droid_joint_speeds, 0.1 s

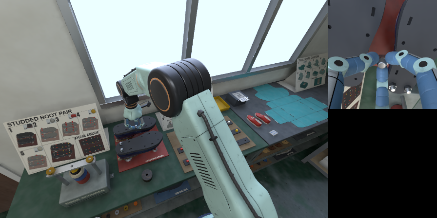R joints -15 38 81 -2 56 -147, 556 153 188, -1 0 -100, -96 29 1, 12, tips 0 -14 145, 12 7 146, -12 7 146. Torso joints 309. Base. Camera 48 181 767, 69 -26 -68, -35 -94 0

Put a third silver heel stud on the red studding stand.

[-0.26, 0.38, -0.73, -0.02, 0.36, -0.57, 1.00, 0.000, 0.000, 0.000, 0.000, 0.000, 0.000, 0.000, 0.000, 0.000, 0.000, 0.000, 0.000, 0.00]
